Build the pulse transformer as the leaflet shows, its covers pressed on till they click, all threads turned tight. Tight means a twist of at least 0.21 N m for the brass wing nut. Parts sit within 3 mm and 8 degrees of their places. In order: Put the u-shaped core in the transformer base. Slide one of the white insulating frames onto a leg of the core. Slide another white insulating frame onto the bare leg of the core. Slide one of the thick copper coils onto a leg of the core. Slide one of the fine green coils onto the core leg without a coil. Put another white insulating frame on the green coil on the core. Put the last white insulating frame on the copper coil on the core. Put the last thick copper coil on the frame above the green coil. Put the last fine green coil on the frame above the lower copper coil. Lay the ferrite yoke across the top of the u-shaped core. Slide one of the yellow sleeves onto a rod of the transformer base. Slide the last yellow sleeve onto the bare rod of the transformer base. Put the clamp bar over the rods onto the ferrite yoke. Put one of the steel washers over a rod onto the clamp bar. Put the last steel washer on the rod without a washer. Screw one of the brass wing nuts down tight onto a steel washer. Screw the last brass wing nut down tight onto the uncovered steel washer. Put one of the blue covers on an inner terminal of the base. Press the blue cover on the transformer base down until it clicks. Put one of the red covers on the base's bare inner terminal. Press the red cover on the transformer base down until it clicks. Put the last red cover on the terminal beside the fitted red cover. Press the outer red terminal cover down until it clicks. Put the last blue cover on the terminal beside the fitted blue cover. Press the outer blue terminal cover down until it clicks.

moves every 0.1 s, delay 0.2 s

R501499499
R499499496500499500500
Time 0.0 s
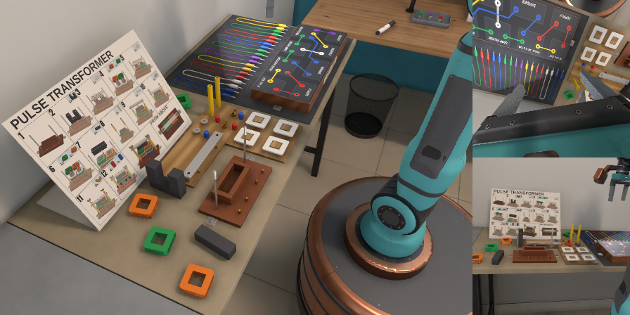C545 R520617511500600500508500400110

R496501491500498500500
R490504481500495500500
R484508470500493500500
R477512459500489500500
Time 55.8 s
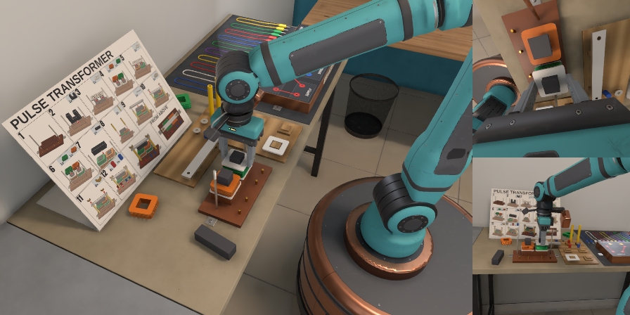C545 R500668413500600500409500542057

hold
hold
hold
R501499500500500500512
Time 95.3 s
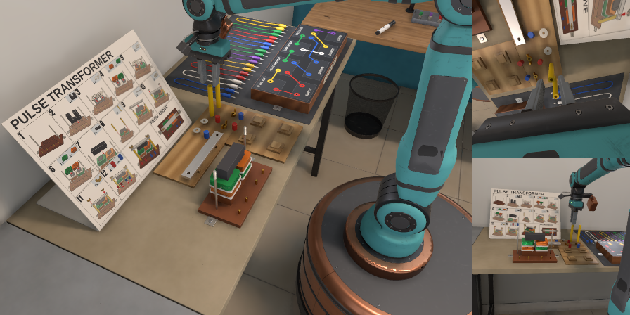C545 R481656476500600500409500542028

R501509500
hold
R501500499
hold
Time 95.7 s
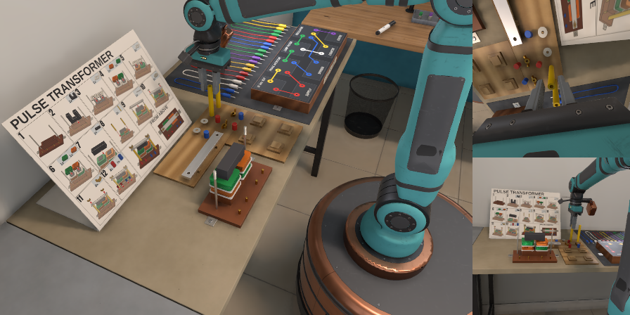C545 R481662476500600500409500542028

hold
R501499499500500500472
hold
hold
hold
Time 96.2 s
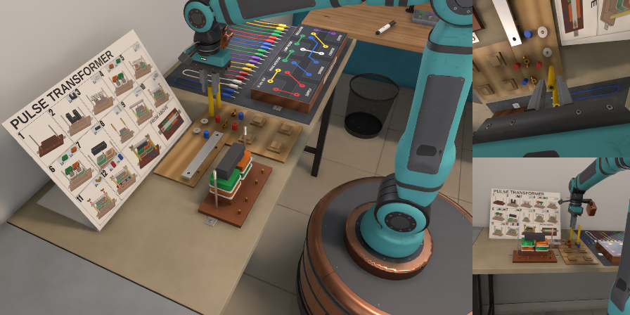C545 R481662476500600500409500542013

R501496499
R501490499
R501479499
R501465499
R502454496
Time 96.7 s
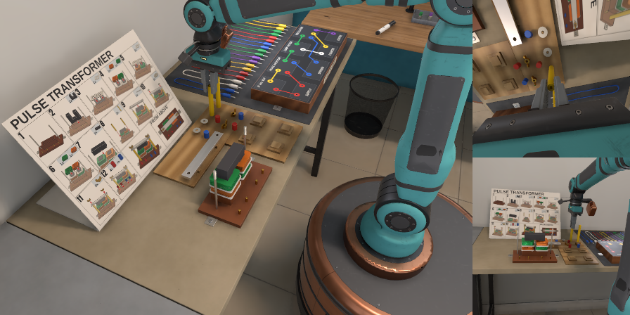C545 R481661476500600500409500542013

R505446490
R510447480
R515453467
R520461456
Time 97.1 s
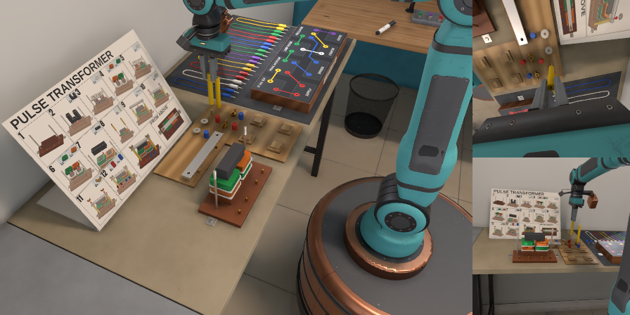C545 R481649475500600500409500542013

R524468447
R526472442
R527473440
R528473439
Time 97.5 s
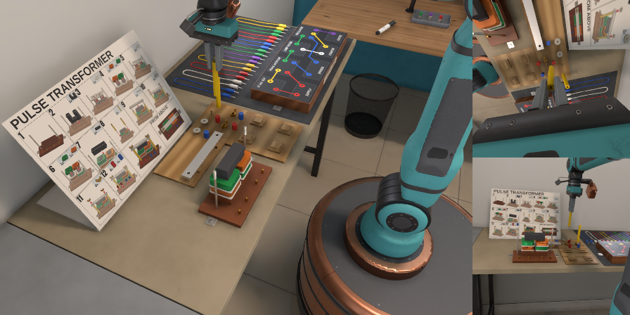C545 R487635463500600500409500542013

R528474439
R527477441
R525482444
R522491452
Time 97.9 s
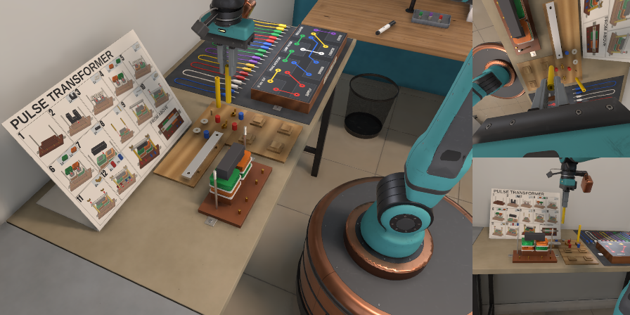C545 R496626443500600501409500542013

R517502463
R512511475
R506516486
R503513494
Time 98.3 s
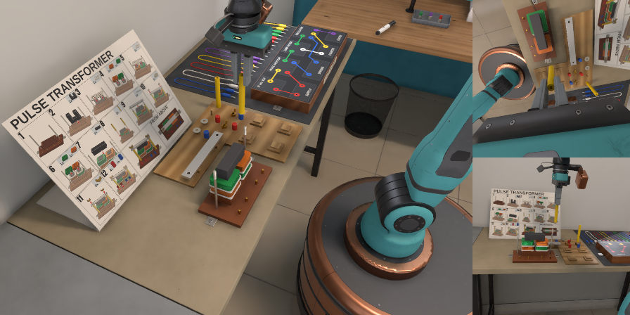C545 R504622427500600500409500542013

R502508498
hold
hold
hold
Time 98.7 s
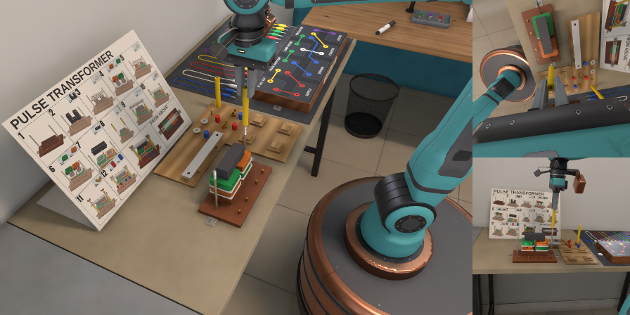C545 R505627423500600500409500542013

hold
hold
hold
hold
R501499501
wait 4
R501500500
R500501500
R500503500
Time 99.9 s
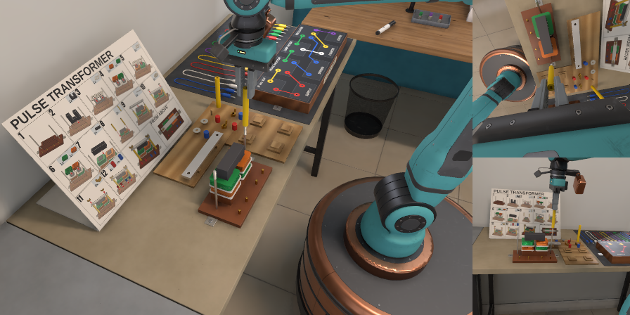C545 R505627423500600500409500542013

R500505500
R501506500
R501506500
hold
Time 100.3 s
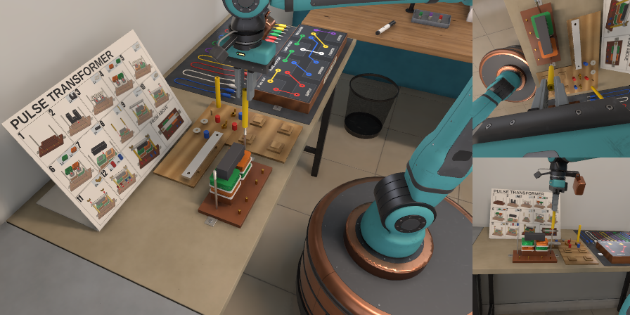C545 R505629423500600500409500542013

hold
hold
hold
R502506499
R501514499
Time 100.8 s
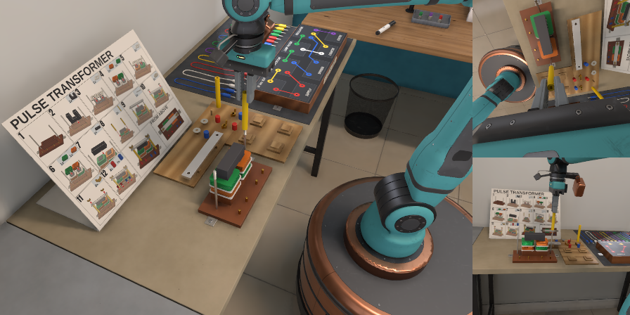C545 R505630423500600500409500542013

R501526500
R500536500
R501544500
R501547500
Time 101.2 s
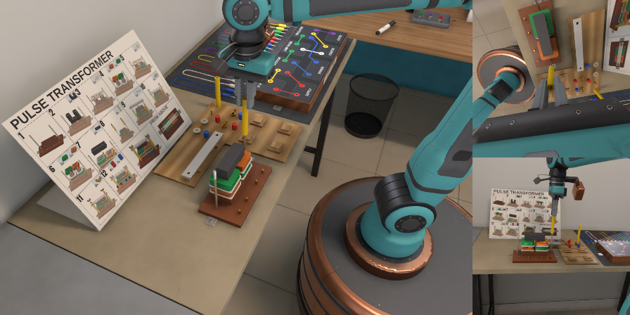C545 R505636423500600500409500542013

R501548500
R501547500
R501539500
R501529500
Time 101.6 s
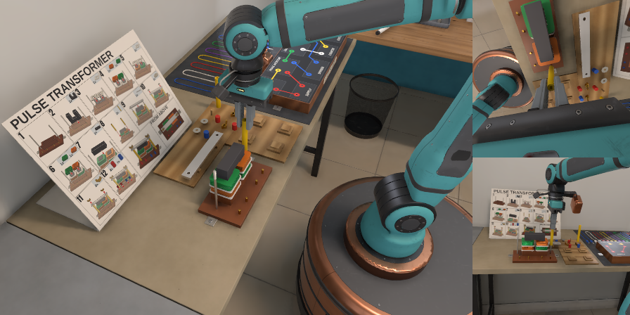C545 R505652423500600500409500542013

R501515500
hold
R501501500
hold
